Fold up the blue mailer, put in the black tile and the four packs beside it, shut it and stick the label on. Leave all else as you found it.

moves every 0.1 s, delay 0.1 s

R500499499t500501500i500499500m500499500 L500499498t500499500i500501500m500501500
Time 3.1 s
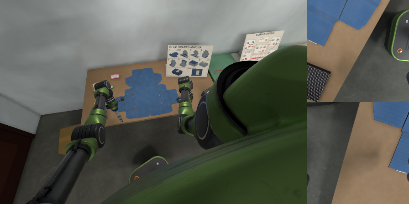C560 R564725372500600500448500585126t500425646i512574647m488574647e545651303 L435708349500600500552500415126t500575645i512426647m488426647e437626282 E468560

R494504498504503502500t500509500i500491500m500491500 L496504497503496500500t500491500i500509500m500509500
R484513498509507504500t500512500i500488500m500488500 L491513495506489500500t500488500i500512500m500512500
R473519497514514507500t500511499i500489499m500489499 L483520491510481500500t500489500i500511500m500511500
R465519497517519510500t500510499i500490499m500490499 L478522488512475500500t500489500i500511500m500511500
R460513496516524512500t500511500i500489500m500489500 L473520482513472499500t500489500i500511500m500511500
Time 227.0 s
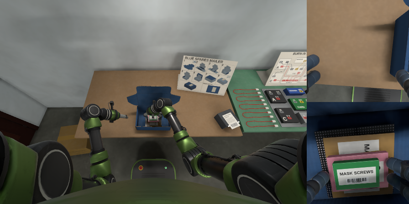C560 R501722343502600504600498500076t500453645i512545647m488546647e549654261 L441694331500596529600500500101t500560645i512441647m488442647e449655234 E500560

R501473495504499500500t500501501 L507494512503502496500t500487500i500512500m500512500
R506458493510499501500 L510491517504503495500i500511500m500511500
R513452493514499502500t500501500 L511490519504504494500t500496500i500502500m500503500
R532454499515498506500 L513488523504504493500t500498500i500502500m500502500
R549458508514497509500 L516486527505505492500t500495500i500503500m500503500
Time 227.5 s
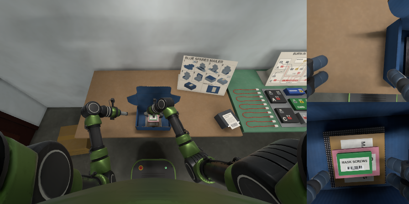C560 R503710341501599514600499500075t500454646i512545647m488546647e552656253 L445691337506594532600495496078t500548645i512452647m488453647e448656238 E500560

R561462516513496511500 L517485530505505492500t500491500i500507500m500507500
R564464521512495511500 L517485531505506492500t500500501i500502500m500501500
R564465523511495511500 L517486530505505491500t500503500
R563465524511495510500 L516486528505505491500t500505500i500497500m500497500
R557467524510496510500 L512489524505506493500t500507500i500493500m500493500
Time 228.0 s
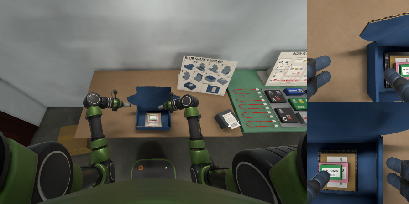C560 R526692348484593532599514508075t500454645i512545647m488546647e555656246 L452685350520590537598483488072t500545646i512456647m488456647e444656250 E500560

R549472523509495508500t500495500i500504500m500504500 L509492520504508495500t500506500
R533483523507490506500t500494500i500506500m500505500 L506495517503509497500
R518492524505484503500i500505500 L504497516503510498500
R506499524504480501500 L502499518503513498500
R500501523503479500500t500504500i500496500m500496500 L501501521503517499500t500499500m500501500
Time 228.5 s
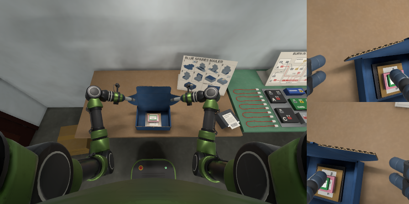C560 R545682359468586541594524523084t500449645i512550647m488550647e559655258 L456682360532586539594477475085t500552646i512449647m488450647e441655260 E500560

R492503517501483500500t500504500i500498500m500498500 L503502520502518499500t500495500i500503500m500503500
R484503511498487501500t500503500i500498500m500498500 L508502517501517499500t500497500
R477503505496492502500t500505500i500496500m500496500 L517502509498512498500t500495500i500505500m500505500
R475502501495496502500t500505500 L525502503496507498500t500495500i500505500m500505500
R480501498494503501500t500505500i500496500m500496500 L526502498494501498500t500495500i500505500m500505500
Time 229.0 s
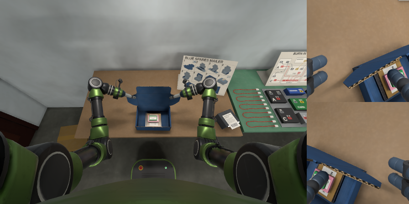C560 R541684366458585532585526545078t500453645i512548647m488547647e562652272 L460683367543585532585475453079t500548646i512452647m488452647e439651274 E500560

R486501496493509500500t500504500i500495500m500496500 L521502497494495499500t500495500i500505500m500505500
R493500494493515499500i500495500m500495500 L512501496493489500500t500499500i500501500m500501500
R497499493493518498500t500502500i500499500m500499500 L506500494493484502500t500496500i500503500m500503500
R499499493492520499500t500506500i500497500m500497500 L501499493492481502500t500498500i500503500
R499499492492520499500t500510499i500494499m500493499 L500498492492480502500t500496500m500503500
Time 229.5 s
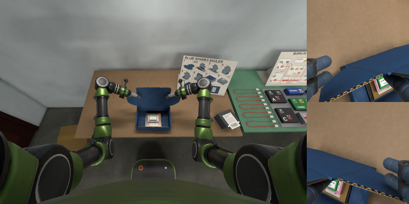C560 R535684365462588528591529530066t500458645i512541647m488542647e559653269 L467684367541587527588470463068t500542646i512457647m488458647e441652273 E500560

R499499492492520500500t500512498i500492499m500491499 L500499491492480501500t500499500i500503500
R498499491493520500500 L501499491492480500500t500496500m500503500
R498499492494521501500t500509499i500493500m500490499 L502499491493479499500t500492499i500506499m500506499
R497499491494521501500t500503500i500496500m500491499 L502499491493479499500t500488498i500509499m500510499
R495499491495521501500t500499501i500498500m500494500 L503499491494479499500t500489498i500509499m500511499
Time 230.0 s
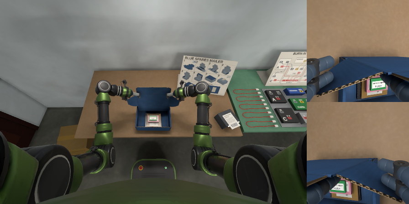C560 R534684362471592528595531498048t500470644i512533646m488538646e558654261 L468684364531591526595469496059t500537645i512462647m488460647e443654265 E500560

R493499490495521500500t500498501i500497500m500501500 L505500491495479500500t500491499i500507500m500511499
R489500489496519500500t500502501i500498500m500497500 L508500490495479500500t500498500
R485500487496517501500t500507499i500495499m500493499 L512500488495480499500t500497500i500504500m500509499
R479501487498511502500t500510498i500493499m500489499 L519500485497485498500t500495499i500505499m500511499
R476501487499506503500 L525501485499491497500t500494499i500505499
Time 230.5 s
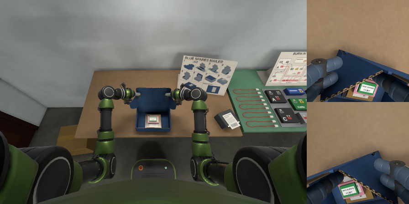C560 R531684358479594528589530467042t500474645i512529646m488537647e556656252 L470684360523594527591470529039t500526644i512472646m488467646e445656255 E500560

R476499490501500504500t500499500i500499500m500493499 L528501488501499497500t500492499i500507499m500513498
R481496492503497504500t500488502i500508501m500501500 L526499492503504496500t500494499
R493489493503496502500t500482502i500512501m500506500 L512492493504505497500t500501500i500499500m500505499
R507482492t500485502i500510501m500506500 L496483492t500514503i500492501m500493501
R518473492i500507500m500504500 L482473492t500521503i500487501m500486501
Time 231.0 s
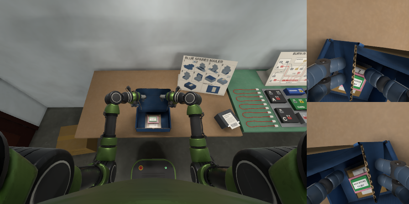C560 R523683354475592530587535466047t500470645i512532646m488535647e555656247 L480684356526592529588465531024t500517643i512476646m488477645e445656249 E500560

R522469493i500503500 L476467493t500517502i500488501m500487501
R521469495 L477467494m500491500
R517474497 L481472496m500494500
R511484498m500499500 L489482498m500499500
Li500499500m500501500
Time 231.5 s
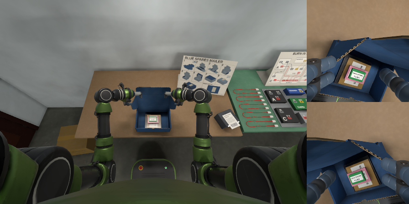C560 R531671352475592530588535467060t500461646i512538647m488539647e556656249 L471671353527592530588464530059t500538645i512463647m488461647e445656250 E500560

R501497499m500499500 Lm500502500
Rm500499500
hold
R501499499499500501500t500503500i500496500m500496500 L498499500499500499500t500497500i500503500m500504500
R507497504493499506500i500498500m500498500 L491497504493500495500i500502500m500502500
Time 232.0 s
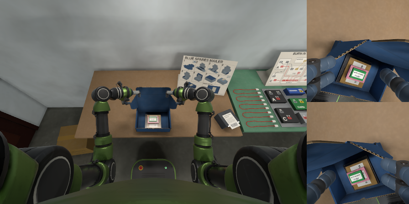C560 R532669352475592530588535467060t500461646i512538647m488538647e556656249 L470669353527592529588464530059t500538645i512463647m488462647e445656251 E500560

R515494509486499512500t500507499i500495500m500495500 L482494509486501489500t500493499i500505499m500505499
R523491514480498517500t500502500i500499500m500498500 L473490513480502483500t500498500i500501500m500502500
R526489516477498520500t500503499i500497499m500497499 L469489516477502481500t500497500i500503500m500503500
R523490516479501519500t500501500i500499500m500499500 L473490516478499481500t500499500i500501500m500501500
R517492515482504517500t500498500i500501500m500501500 L480492515481495483500t500502500i500499500m500499500
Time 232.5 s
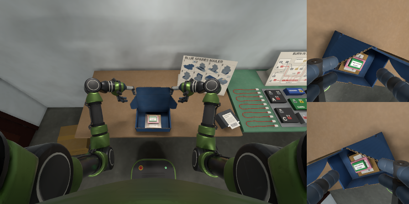C560 R538667356457590510581543460051t500466645i512534646m488534647e560654264 L462667357543590509582457537050t500533645i512466646m488466646e441654266 E500560

R508496515486509514500t500496500i500502500m500502500 L491496515486490485500t500504500i500497500m500498500
R500499516490514513500t500499500i500499500m500499500 L499499515490486488500t500501500i500500501m500501500
R494502516492516511500 L506502516492485489500i500501500
R492503515494515510500 L508502515494485491500i500502500
R493502510496510506500 L507502510496490494500
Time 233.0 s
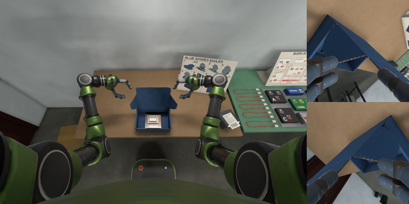C560 R541665363438578500563550440052t500465645i512534646m488534647e564652272 L459665364562578498564450558051t500535645i512466647m488466646e436651274 E500560

L504501505
R499499501
hold
hold
hold
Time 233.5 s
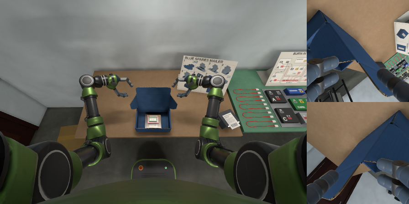C560 R539666366434575502554550433051t500466645i512533646m488533647e563652271 L461666367567575501556449566050t500534645i512467647m488467646e437651273 E500560

hold
R484500499504498501500 L516500499504502499500
R468501499507496503500 L532501499507504497500
R455502498510495503500 L545501498510505496500
R456502496511494504500 L544501496511506496500
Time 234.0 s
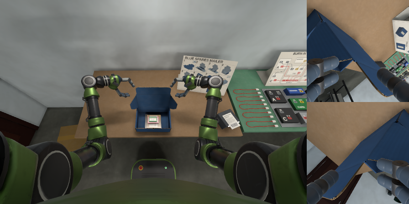C560 R535666366433574504555554436050t500466645i512533646m488533647e562652270 L465666367567574502557446563050t500534645i512467647m488467646e438652272 E500560

R467502492515492505500 L533502491515508495500
R481502487519490506500 L519503487519510494500
R493503484522489507500 L507503484522511493500
R498503483523488506500 L501503483523512493500
R500504483523487505500t500504500i500497500m500497500 L500503484524513495500t500499500i500501500
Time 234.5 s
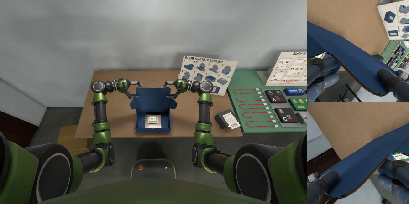C560 R521667363427567512558570459051t500466645i512533646m488533647e559654264 L478667364574567510559429540050t500534645i512466646m488467646e441654266 E500560

R500505484523486503500t500508499i500495499m500494499 L500504485524514497500t500497500i500502500m500502500
R500506485523485502500t500509498i500493499m500494499 L500505485523515498500t500494499i500505499m500504499
R500507485523484501500m500495499 L499507485523515499500t500490498i500508499m500507499
R500507486523484499500t500505499i500495500m500499500 L499507486522516501500t500490498i500509499m500507499
R500508486522484496500t500503500i500496500 L500508486522516503500
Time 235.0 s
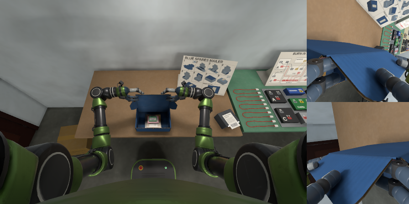C560 R521669357421558518559581498043t500469645i512532646m488527646e559655261 L478669357580558516559419500045t500531645i512467646m488471646e441654263 E500560

R500508487522484494500t500501500i500498500m500502500 L501508487522516505500t500497500i500505500m500501500
R501507487521485492500t500498501i500501501m500504501 L501508487521515507500t500499500m500499500
R502503489515492487500t500496501i500504501m500505501 L500504489515508513500t500501501i500501500m500497501
R503499490508501482500t500494501i500505501m500506501 L499500490509500519500t500504501i500498500m500495501
R504495491504508477500t500494500i500506500 L498496491504493523500t500508501i500494500m500492501
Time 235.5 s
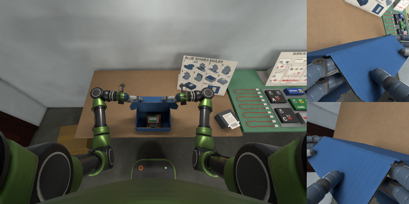C560 R522672351423560520563569535044t500469645i512530647m488530646e559655261 L478672352578560519562430464038t500527645i512471647m488474646e441654263 E500560

R504493491503511476500t500495500i500506499m500503500 L497494490502490525500t500506501i500497500m500495501
R504493491502511475500t500495500i500505499m500503500 L496494490502488525500t500508500i500495499m500493500
R504493492502512476500t500494500i500505499m500505500 L496494491502488524500t500507500i500496500m500496500
R506495492500513478500t500490500i500508499m500509500 L494496493500487522500t500514500i500490500m500489500
R509499493498513481500i500504500m500506500 L491499494498487518500t500508500i500496500m500495500
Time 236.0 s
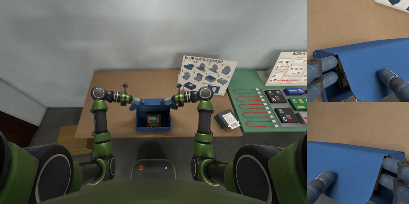C560 R524671348453582532588540526062t500459645i512540646m488536647e556656252 L476671349548582531587459472057t500538645i512464646m488465647e444656254 E500560

R513506495494511491500t500485499i500509500m500512500 L487505495495489509500t500514499i500490500m500489500
R514512498493508501500t500491499i500503500m500506499 L486512497493492499500t500504500i500495500m500494500
R512519501495500511500t500486498i500510500m500513499 L488518501495500489500t500509500i500488500m500488500
R507522505500493517500t500492499i500505500m500507500 L493522505500507483500t500503500i500494500m500494500
R500521507505488516500t500497500i500504500 L500522508505512484500t500504500i500494500m500494500
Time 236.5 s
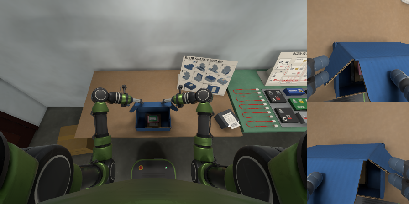C560 R529674347466589531594533511090t500442644i512550646m488549646e556656249 L471674347535588530594467487084t500553645i512452647m488452647e444656251 E500560

R495519508508487511500t500507501i500495500m500495500 L505520508507512490500t500496501i500504500m500504500
R492516505505495500500t500512502m500495500 L508517505504505500500t500494501m500504500
R492514502499505492500t500512501i500495500m500495500 L508514502500496509500t500490501
R494511500495512487500t500513501i500495500m500495500 L507512500496489513500t500489500i500504500m500504500
R496510500494513487500t500507501i500495500m500495500 L505510499494488513500t500495500i500504500m500504500
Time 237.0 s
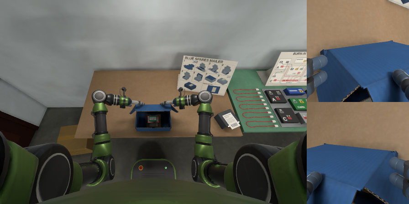C560 R527682350453582532588542522088t500444645i512549646m488549647e557656251 L472682350548582530587458476086t500555645i512452647m488452647e444656253 E500560

R497511500495509490500t500508501m500496500 L504511501495491510500t500493501
Rt500508501i500497500m500497500 Lt500492501i500503500m500503500
R497512503496502501500 L504512503497497499500
R497511500495501508500t500509501i500498500m500499500 L505511501495498492500t500492502i500502500m500503500
R496508497494502514500 L505508498494498486500t500491502
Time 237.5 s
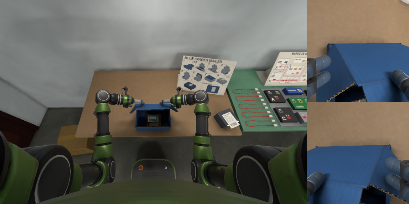C560 R527682351461587531592538510081t500446644i512543646m488545647e556656253 L473682352540586530591462487080t500553644i512457647m488456647e444656255 E500560

R495505494494502517500i500496500m500499500 L505505495494498484500i500504500m500504500
R494503490494502520500t500507501m500499501 L506502493495498482500
R495498489496502521500t500506500i500497500 L505498489496498481500t500495500m500500499
R496501484498500518500t500506500i500498500 L505501484499500483500t500496500i500502500
R496507480501497515500t500503500i500497500m500494500 L504507480502503486500t500500499i500501500m500501500
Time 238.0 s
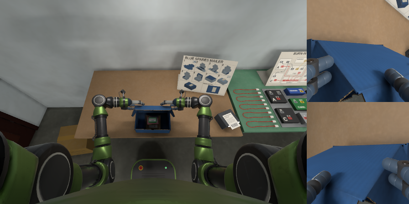C560 R524683346439575526579562505071t500456645i512540646m488550646e556656248 L475683347562575524578438493069t500544646i512460647m488456647e444656250 E500560

R496515476505492509500t500503500i500496500m500490500 L504514476506508491500t500497500i500504500m500506501
R496520474509489505500m500488501 L503519474508511495500t500496499i500504499m500510501
R496523474511488500500 L503524474511513500500t500495500
R497525474512487497500 L503525474512513503500
R498526474513487494500 L503526475514513506500
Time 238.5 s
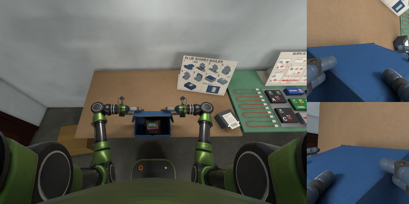C560 R524688338429566524570569519068t500460645i512536647m488552645e555656244 L475688339572565522569431480067t500541645i512464646m488450646e445656246 E500560

R499526476515488491500 L503526476515512509500
R499527479515490490500t500505500i500496500m500491500 L502527479516510511500t500495499i500504500m500509500
R500527482515491488500t500499500i500504500m500495500 L500527482515509512500t500502500i500496501m500502500
R500526485515492488500 L499526486514508512500
R500523489513493488500 L499523489513507512500
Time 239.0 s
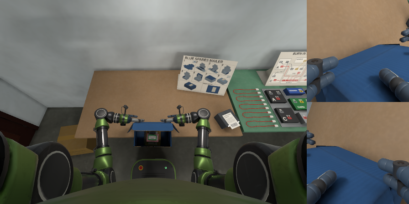C560 R523700329434570527573552544057t500463645i512535647m488540646e554656238 L476700329567570526572448454056t500537645i512466646m488462646e446656240 E500560

R501515494509496491500 L499515493509504509500t500501500m500499500
hold
R500501498
hold
hold
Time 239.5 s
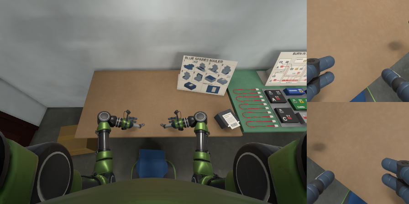C560 R524706326440573532575537554062t500460645i512539646m488539647e553656235 L475706327561573531574462444062t500540645i512461647m488461646e447656237 E500560

hold
hold
hold
hold
hold
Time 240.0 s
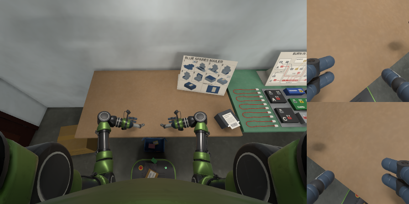C560 R523706326440574532575537554062t500460645i512539646m488539647e553656234 L475706327561573531574462444062t500540645i512461647m488461646e447656237 E500560

hold
hold
hold
hold
hold
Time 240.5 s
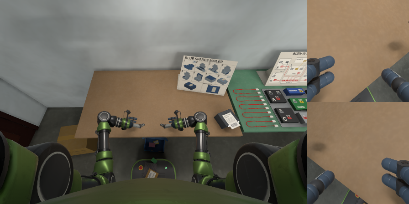C560 R523706326440574532575537554062t500460645i512539646m488539647e553656234 L475706327561573531574462444062t500540645i512461647m488461646e447656237 E500560

hold
hold
R510503491494504497500 L508506491499498503500t500501500i500498500m500498500
R519507481486508494500 L515512482497495507500t500510500i500490500m500490500
R528512472479512491500 L523521468494493513500
R532516467475515490500 L527527459492491517500
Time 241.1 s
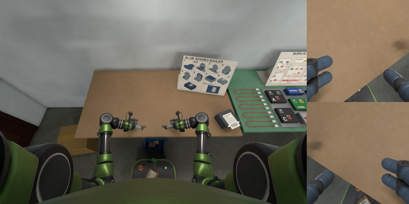C560 R528708322445579528580539546062t500460645i512539646m488539647e553655232 L479709323556577531578465448072t500545645i512456647m488456647e447655233 E500560

R534520466473517489500 L527532453490491520500
R534525465473517490500 L524535451489491520500
R536533466475517490500 L520537451489491520500
R538540466478516492500 L517539450489491518500
R540546466485514493500 L513538449491491516500
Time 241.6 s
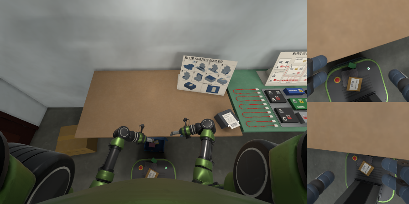C560 R543720307462592505592538508062t500460645i512539646m488539647e549655229 L489725303525594523592484464081t500550645i512452647m488452646e439652217 E500560

R540550466493510495500 L509537447492491513500
R537553464502506497500 L502534445495491510500
R533552464509503498500 L495531447497491507500
R524545467514501499500 L491524455499492504500
R515535473515499500500 L490517467499494502500
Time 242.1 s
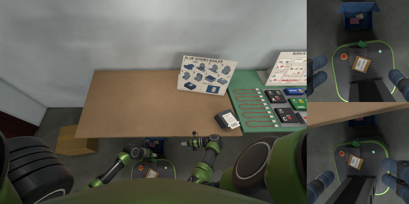C560 R560742292466594507594534494062t500460645i512539646m488539647e544655231 L490741280505599516598499478081t500550645i512452647m488452646e421648216 E500560

R507521483511498500500 L493510480
hold
hold
L500500500
hold
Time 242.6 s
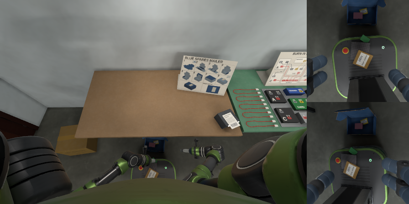C560 R563749286466592517594535500062t500460645i512539646m488539647e541655234 L488744273503599515598500482081t500550645i512452647m488452646e414646217 E500560

hold
hold
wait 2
R500500501
hold
hold
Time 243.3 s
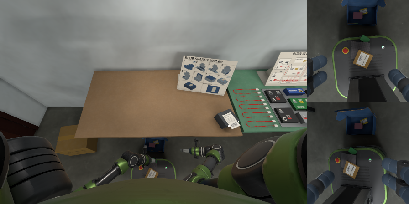C560 R563749286466593517594534500062t500460645i512539646m488539647e541655234 L487744273503599515598500482081t500550645i512452647m488452646e414646216 E500560

hold
hold
hold
R500501499 L500501500
R500504499e499504500 L500503500e499504501
R500508499e499508499 L500507499e499508501
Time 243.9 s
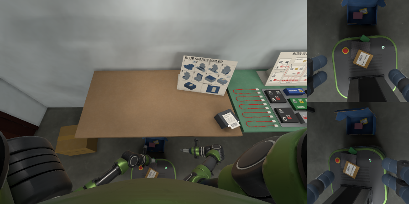C560 R563749287466593517594534500062t500460645i512539646m488539647e542655234 L487744273503599515598500482081t500550645i512452647m488452646e414646216 E500560

R500512500e499513499 L500512499e498512500
R500515500e499516499 L500515499e499516500
R500519500e499519500 L500519500e499519500
R500523500e500522500 L500523500e500523500
R500526500e501525500 L500527500e500525501
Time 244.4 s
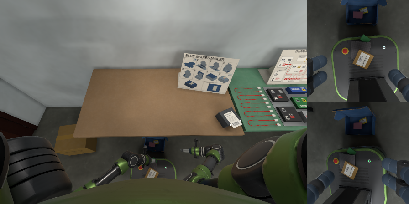C560 R563750287466593517594534500062t500460645i512539646m488539647e542654234 L487744273503599515598500482081t500550645i512452647m488452646e414645217 E500560

R500530500e502526501 L500530500e501527502
R500530500e502526501 L500530500e501527502
R500529499e501526501 L500528500e500526501
R500527499e500526500 L500527500e500526501
R501526500e500526500 L500526500e499526500
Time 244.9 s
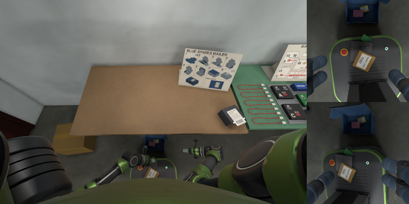C560 R562751286466593517594534500062t500460645i512539646m488539647e542654235 L487746273503599515598500482081t500550645i512452647m488452646e415645217 E500560

R501525500e499526499 L500525500e499526500
R500525500e499526499 L500525500e499526500
R500525500e499526499 L500525500e499526500
R500526500e500526500 L500526500e499526501
R500527500e500526500 L500527500e500526501
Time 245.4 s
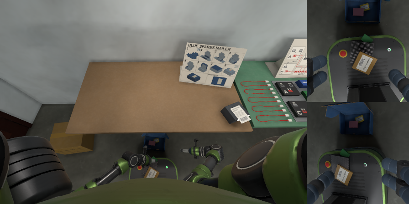C560 R563751287466593517594534500062t500460645i512539646m488539647e542654235 L487746273503599515598500482081t500550645i512452647m488452646e415645217 E500560

R500526499e500526500 L500526500e499526501
R500526500e500526500 L500526499e499526501
R500525500e499526499 L500525499e499525500
R500525500e499526499 L500525499e499525500
R500526500e499526500 L500526500e500526500
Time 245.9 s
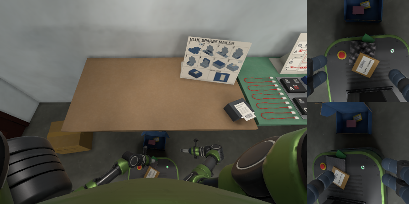C560 R563751287466593517594534500062t500460645i512539646m488539647e542654235 L487746273503599515598500482081t500550645i512452647m488452646e415645217 E500560

R500526499e499526500 L500526500e500526500
R500527499e500526500 L500527500e500526501
R500526500e500525500 L500525500e499525500
R500525500e500525500 L500525500e499525500
R500524500e499525499 L500524500e499525500
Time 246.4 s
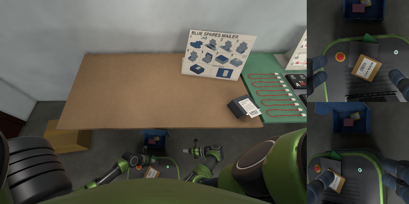C560 R563751286466593517594534500062t500460645i512539646m488539647e542654235 L487746273503599515598500482081t500550645i512452647m488452646e415645217 E500560

R500525500e499525499 L500525500e499525500
R500525500e499525499 L500525500e499525500
R500526500e500525500 L500526500e500525500
R501524500e499525500 L500525500e499525500
R500525500e499525500 L500525500e499525500
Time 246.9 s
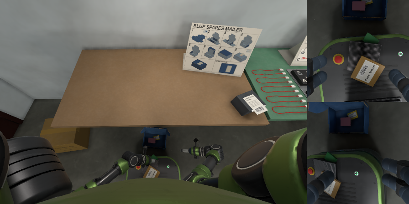C560 R563751287466593517594534500062t500460645i512539646m488539647e542654235 L487746273503599515598500482081t500550645i512452647m488452646e415645217 E500560

R500525500e499525500 L500525500e499525500
R500526499e499525500 L500525500e499525500
R500525499e499525500 L500525500e499525500
R500525500e500525500 L500526500e499525500
R500524500e499525499 L500525500e499525500
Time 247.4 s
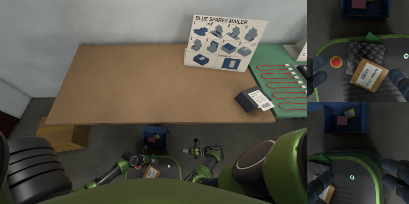C560 R563751286466593517594534500062t500460645i512539646m488539647e542654235 L487746273503599515598500482081t500550645i512452647m488452646e415645217 E500560

R500526500e500525500 L500526500e499525500
R500525500e500525500 L500525500e499525500
R500525500e500525500 L500525499e499525500
R500525500e499525500 L500524500e499525500
R500525500e499525500 L500525500e499525500
